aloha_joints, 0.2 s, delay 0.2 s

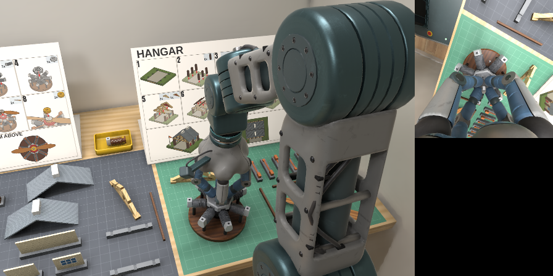R joints 42 -36 8 129 1 44 19, 474 -146 94, -1 -1 -100, 90 -44 0, 13, tips 0 -16 157, 16 0 157, 0 16 157, -15 0 157. Torso joints 574. Base. Camera 74 100 688, 65 -33 -68, -42 -91 5
[0.726, -0.621, 0.142, 2.248, 0.019, 0.760, 0.338, 0.08, 0.000, -0.016, 0.157, 0.016, 0.000, 0.157, 0.000, 0.016, 0.157, -0.015, 0.000, 0.157, 0.574, 0.000, 0.000, 0.000]

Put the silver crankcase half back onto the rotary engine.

[0.726, -0.620, 0.161, 2.257, 0.018, 0.731, 0.338, 0.00, 0.000, -0.012, 0.155, 0.009, 0.000, 0.153, 0.001, 0.010, 0.154, -0.008, 0.000, 0.154, 0.574, 0.000, 0.000, 0.000]
